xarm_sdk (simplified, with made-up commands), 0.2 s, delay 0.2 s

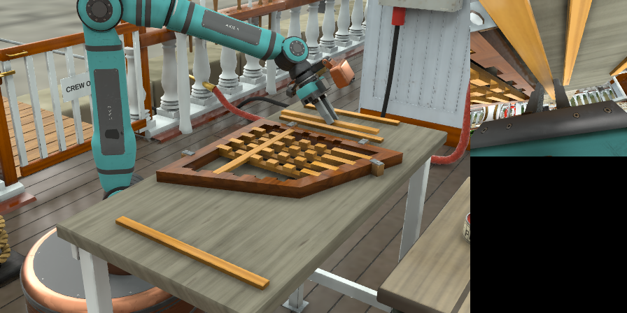R 676 124 60, 59 -23 -77, 36 93 -1, 21. Camera 742 -1417 625, -20 89 -41, 98 22 -1
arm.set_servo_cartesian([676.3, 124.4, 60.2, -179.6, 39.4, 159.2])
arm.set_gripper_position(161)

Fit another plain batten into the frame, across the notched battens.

arm.set_servo_cartesian([671.9, 75.5, 75.6, -180.0, 39.4, 178.4])
arm.set_gripper_position(76)
